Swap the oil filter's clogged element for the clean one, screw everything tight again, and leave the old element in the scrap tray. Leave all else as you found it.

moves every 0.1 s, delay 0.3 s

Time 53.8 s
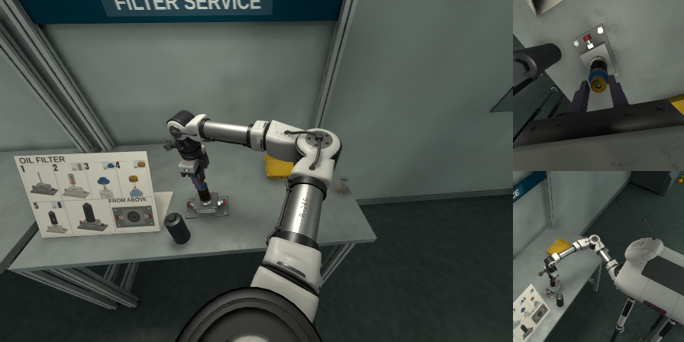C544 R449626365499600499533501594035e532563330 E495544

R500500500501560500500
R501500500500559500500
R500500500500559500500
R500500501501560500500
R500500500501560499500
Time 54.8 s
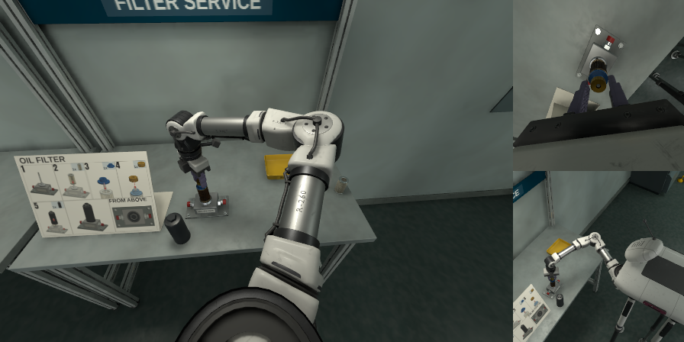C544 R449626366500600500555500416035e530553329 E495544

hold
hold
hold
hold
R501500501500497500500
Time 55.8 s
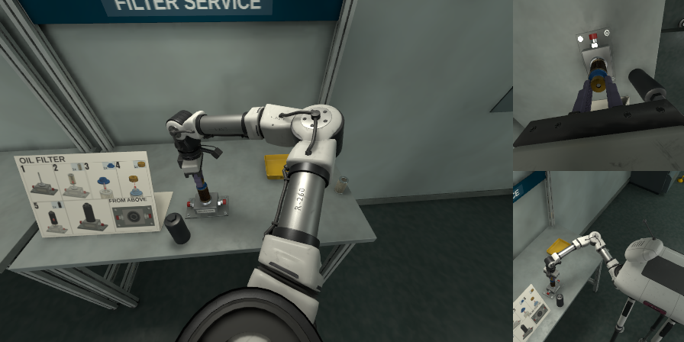C544 R449626365500600500524500403024e530552329 E495544

R500500501499440500500
R500500501499440500500e503513502
R500500501499440500500
R500500501499440500500
R500500501499440500500
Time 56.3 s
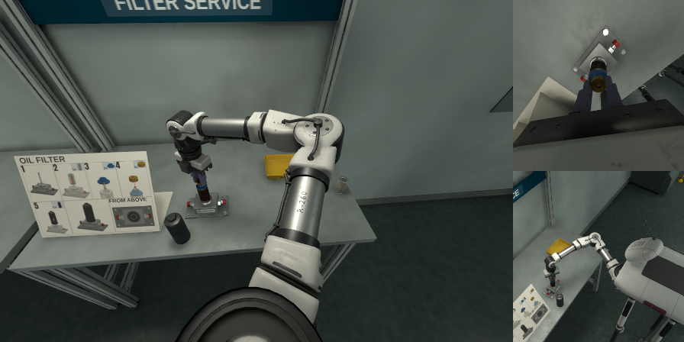C544 R449626365500600501596500472024e532557330 E495544

R500500501499440500500
R500500500499439500500
R500500500499439500500
R499500500499440500500
R499500500499441500500
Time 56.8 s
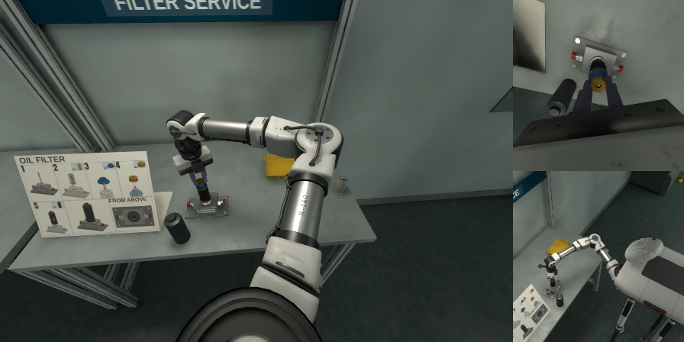C544 R449626365500600500568500573024e532562330 E495544

R500500500498440500500
R500500500498440500500
R500500500498440500500
R500500500498441500500
R500500500498441500500
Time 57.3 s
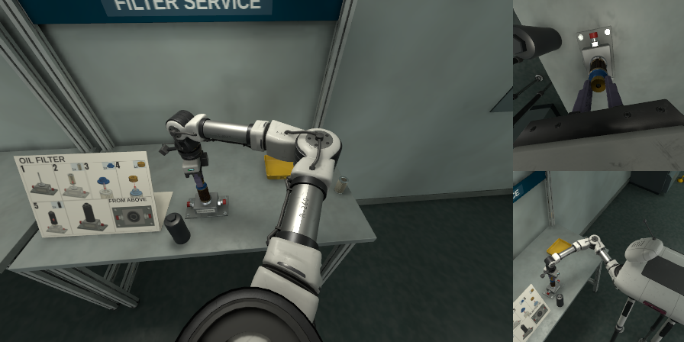C544 R449626366500600501453499588024e533565331 E495544

R500500500499440500500e500509501
R500500500499440500500
R500500500499440499500
R500500500499442499500
R500500500499449499500
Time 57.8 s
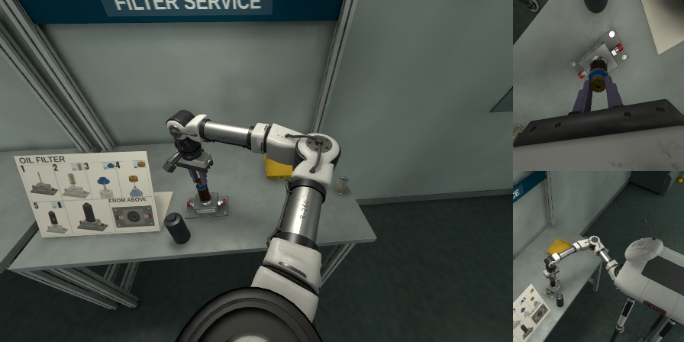C544 R449626366500600501400500508024e533569331 E495544

R500500500499458499500
R500500500499476500500
R500500500499492500500
hold
hold
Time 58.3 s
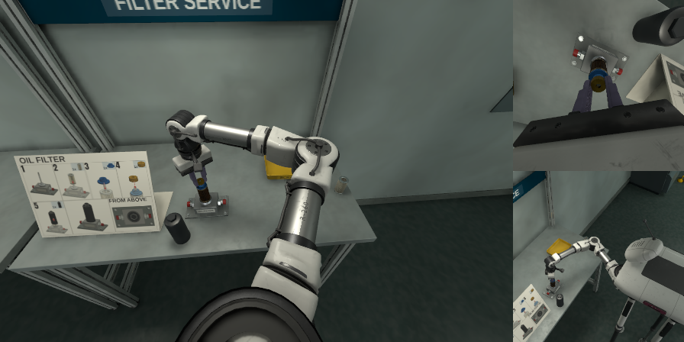C544 R449626366500600501434500425024e533570331 E495544

R500500500500500500511
hold
hold
hold
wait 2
R500500500500503500500
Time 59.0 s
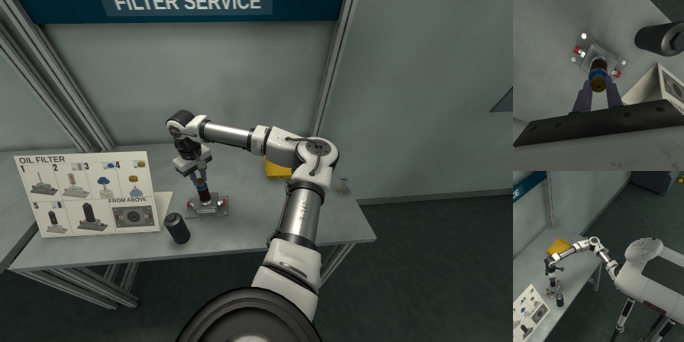C544 R449626366500600500435500424035e533570331 E495544

R500500500500516500500
R500500500500532499500
R500500500500547499500
R500500500501556500500
R500500500501559500500
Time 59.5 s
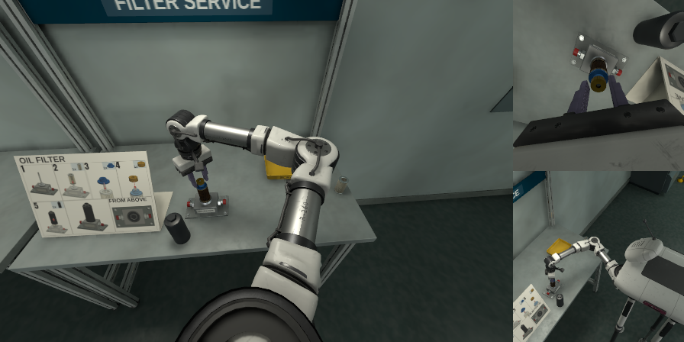C544 R449626366500600500419500442035e532570331 E495544

R500500499500559500500e500499500
R500500500500559500500
R500500500501560500500
R500500500501560500500
R500500500501559500500
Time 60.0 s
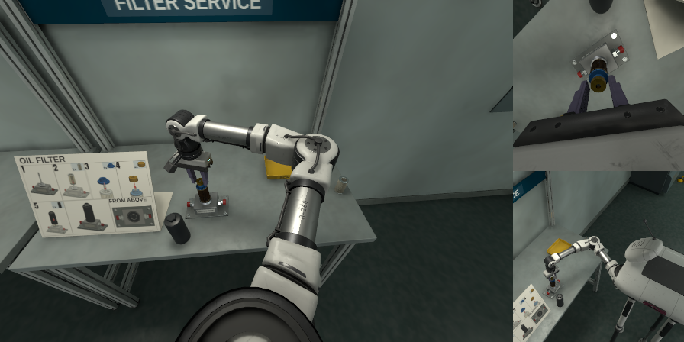C544 R449626365500600499410501544035e532568331 E495544

R500500500501559499500
R500500500500560500500
R500500500500560500500
R500500500501559500500
R499500500501559500500
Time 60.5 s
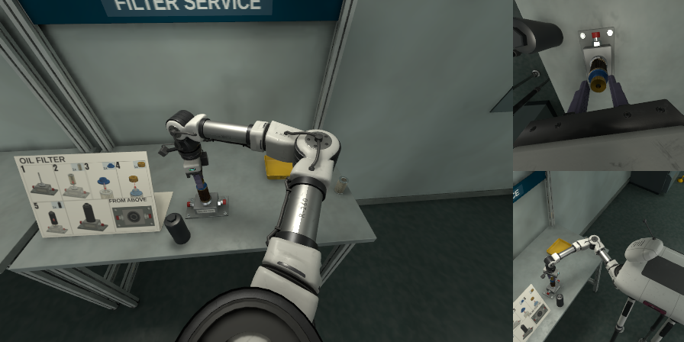C544 R449626366500600499512501599035e532565331 E495544

R500500500501560500500
R500500500500560499500e499494499
R500500500500560499500
R500500500501559500500
R500499500501559500500
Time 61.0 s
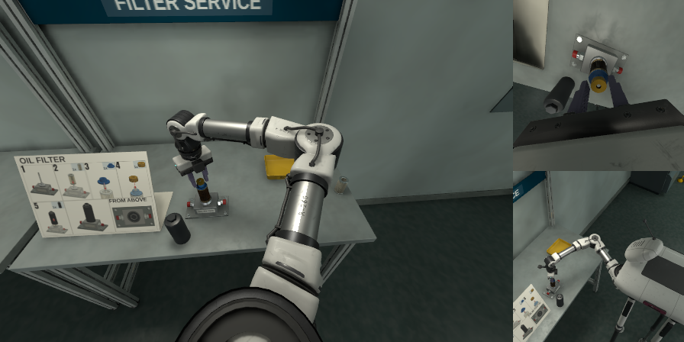C544 R449626365500600500590500544035e532560330 E495544

R501500500501560500500
R500500501500560500500
R500500501500559500500
R500500500500558499500e497491499
R500499500501552499500
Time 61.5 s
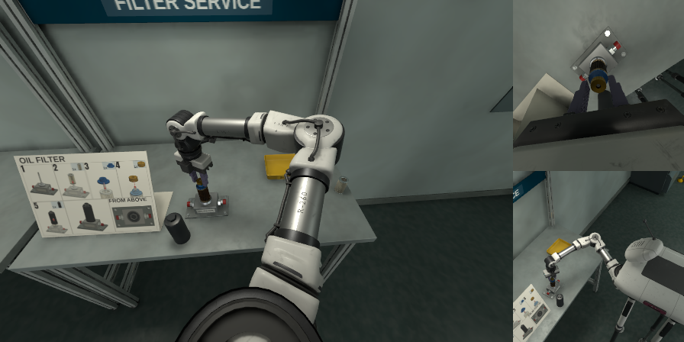C544 R449626366499600500579501439035e531555329 E495544

R500500500501541500465
R501500500500524500500
hold
hold
hold
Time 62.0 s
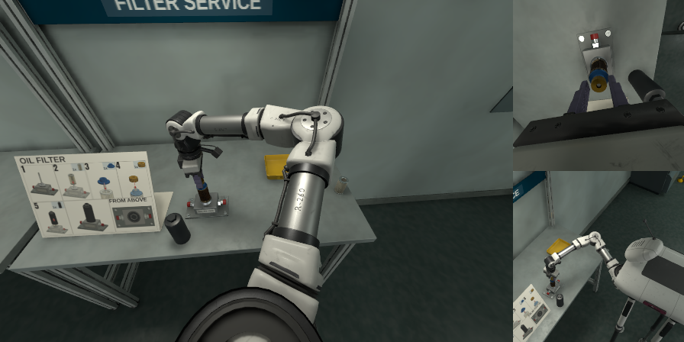C544 R449626366500600500508500400026e530551328 E495544

hold
R499500501500497500500
R499500501500483500500
R499500501500467501500
R499500501500453501500
R499500500499444500500
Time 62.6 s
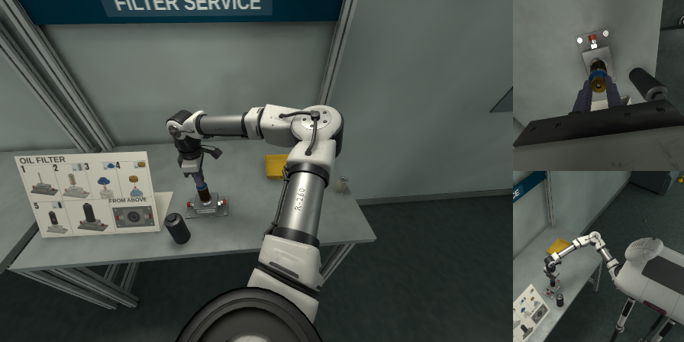C544 R449626366500600500518500402024e530551329 E495544

R499500500499440501500
R499500500499439501500
R499500500499439500500
R499500500499440500500e502514502
R500500500499441500500
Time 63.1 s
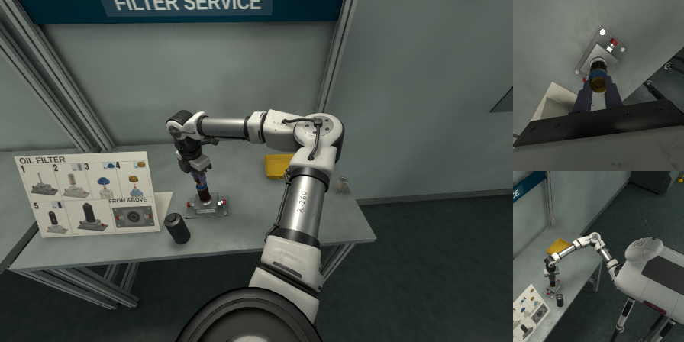C544 R449626366500600501596500472024e531556329 E495544

R500500500498441500500
R500500500498440500500
R500500500499440500500
R500500500499440500500
R500500500499441500500
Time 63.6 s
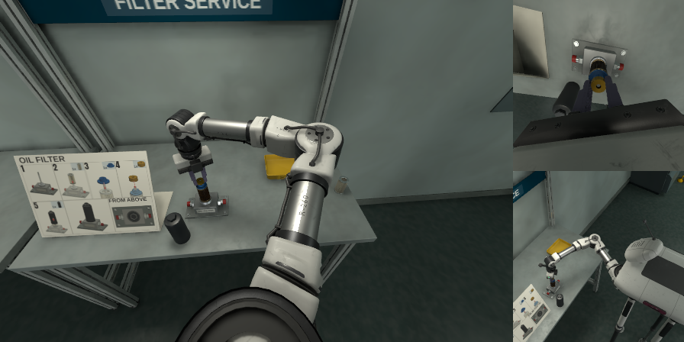C544 R449625366500600500575500566024e532562330 E495544

R500500500499441500500
R500500500499440500500
R500500500498440500500
R501500500498440500500
R500500500498441500500
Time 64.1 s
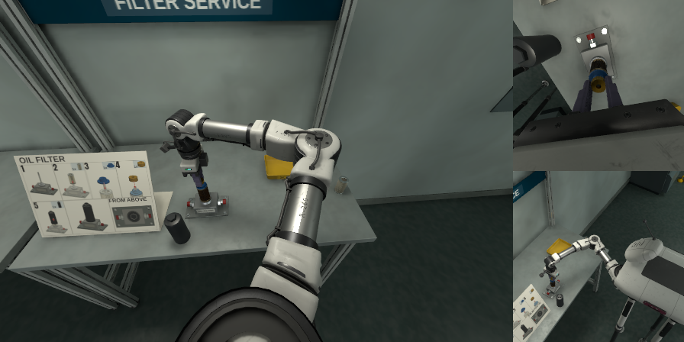C544 R449625365500600501463499593024e532565331 E495544

R500500501499441500500
R500501501499440500500
R500501501499440500500
R500501501499440500500
R500501501499442500500
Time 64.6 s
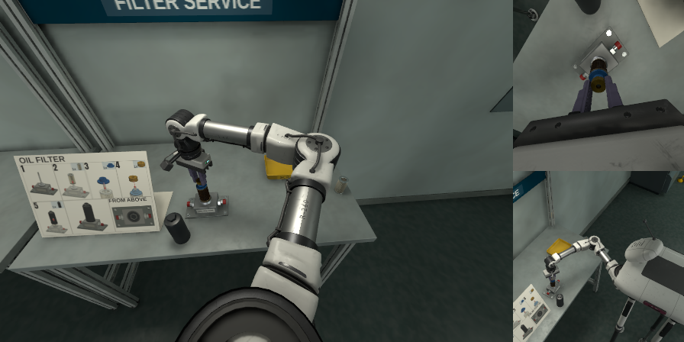C544 R449625365500600501402500519024e533568331 E495544

R500501501499449499500
R499501501499459499500
R499501501499476500500
R499501501500491500500
hold
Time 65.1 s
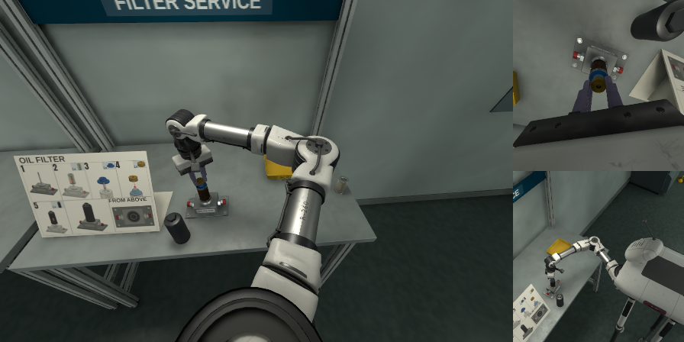C544 R449625365500600500433500426024e532570331 E495544

hold
R500500500
hold
hold
hold
R500500500500500500511
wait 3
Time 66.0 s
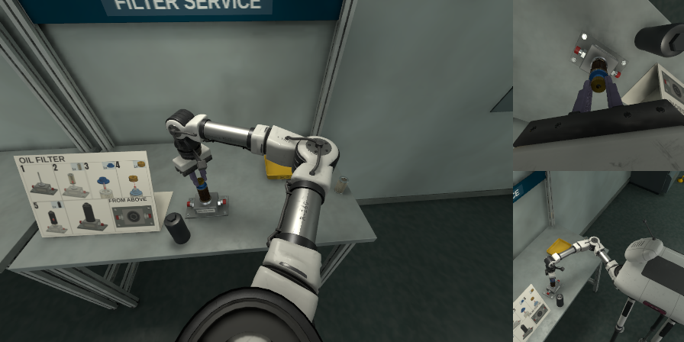C544 R449625365500600500435500424024e533570331 E495544

R500500500500506500500
R499501500500520500500
R499501501500535500500
R500500500501547500500
R500500500501553500500
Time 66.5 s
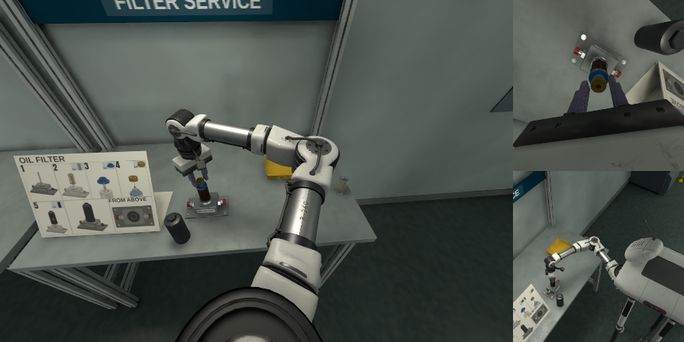C544 R449625365500600500426500433035e533569331 E495544

R500500500500555500500
R500500500500556500500
R500500500501556500500
R500500500501555499500
R500500500500555500500
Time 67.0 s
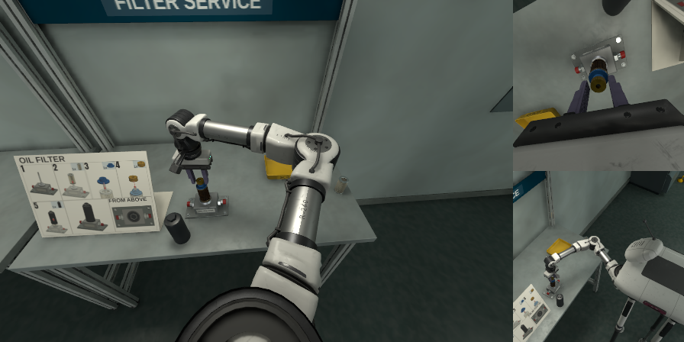C544 R449625365500600500405500533035e532567331 E495544

R500500500500555500500
R500499500501556500500
R500499500501556500500
R500500500500555500500
R500501500500555500500e501497499
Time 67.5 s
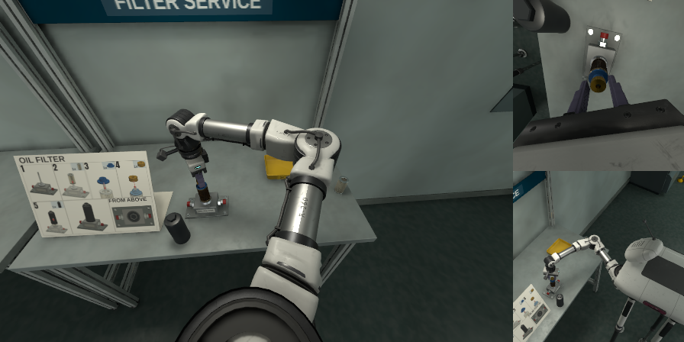C544 R449625366500600500470500595035e532563330 E495544

R500500500501556499500
R500500500501556499500
R500499500501555500500
R500500500501555500500
R500500500500556500500
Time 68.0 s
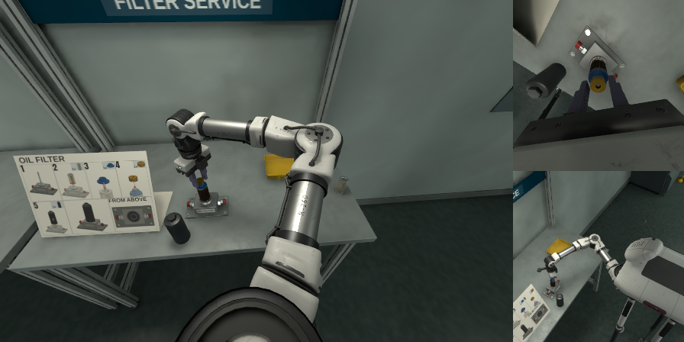C544 R449625366500600500567500574035e532560330 E495544

R500500500500556500500
R500500500501555500500
R500500500501552500500
R500500500500546499500
R500500500500534500465
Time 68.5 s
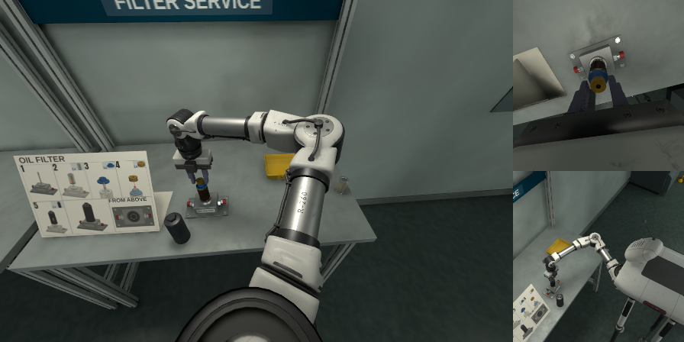C544 R449625365499600500598501480035e531555329 E495544

R500500500500517500500
R501500500500505500500
hold
hold
hold
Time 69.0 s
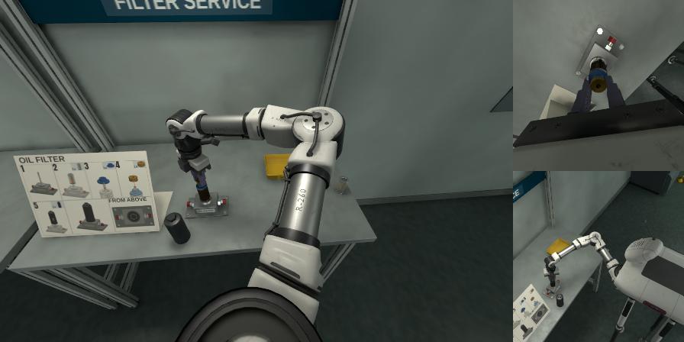C544 R449625365500600500576500435024e530552328 E495544

R500500500500494500500
R500500500500480500500
R500500500500465500500
R500500500500454500500
R500500500499447500500
R500500500499445500500
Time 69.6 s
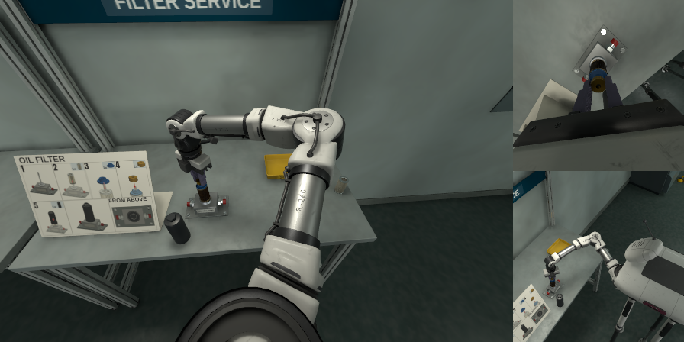C544 R449625365500600500591500459024e531553329 E495544

R500500500499445500500
R500500500499444500500e502512502
R500500500499444500500
R500500500499445500500
R500500500499445500500
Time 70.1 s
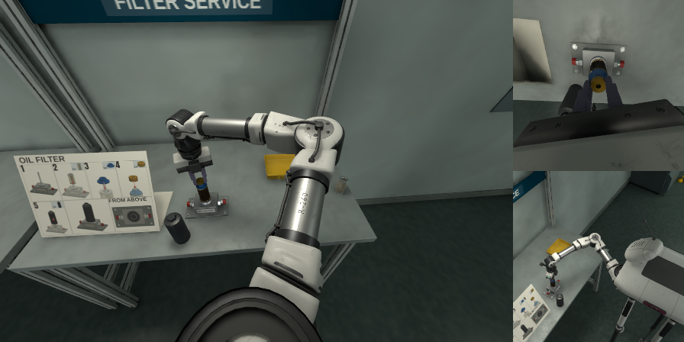C544 R449625365500600501583500556024e532558330 E495544

R500500500498444500500
R500500500498444500500
R500500500499444500500
R500500500499445500500
R500499500499445500500
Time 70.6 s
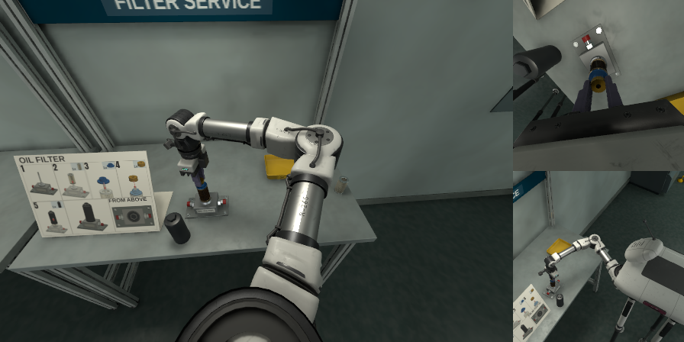C544 R449625365500600500484500599024e532563330 E495544

R500499500498444500500
R500498500498444500500
R500497500499445499500
R500498500500445500500
R500499500499444500500
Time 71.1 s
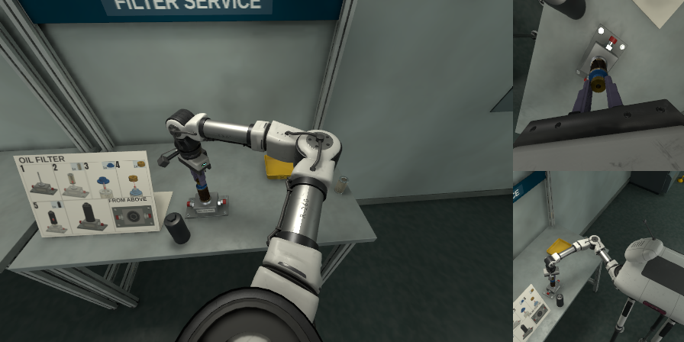C544 R449625365500600500411500546024e533566331 E495544

R500499500499444500500
R499499500500447500500
R500500500500454500500
R500500500499466500500e499506501
R500500500499483500500
